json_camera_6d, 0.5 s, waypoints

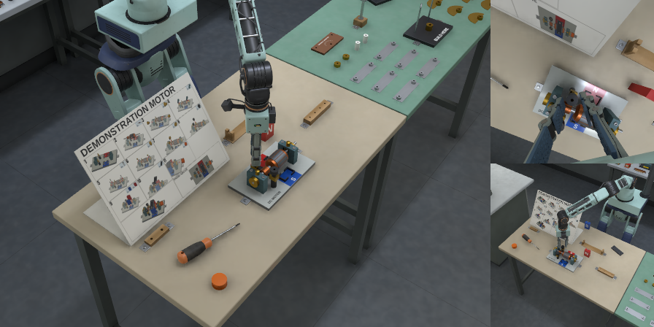R 30 -26 1728, 0 71 71, -5 -71 71, 34. Base. Camera 1301, 0 -71 -71
{"arm": {"position": [0.030, -0.026, 1.728], "rotation": [-0.999, 0.029, -0.036, -0.045, -0.706, 0.707], "gripper": 0.034}, "base": [0.000, 0.000, 0.000]}

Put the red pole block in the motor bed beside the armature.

{"arm": {"position": [0.041, -0.091, 1.741], "rotation": [-0.704, 0.500, -0.504, -0.710, -0.495, 0.501], "gripper": 0.034}, "base": [0.000, 0.000, 0.000]}
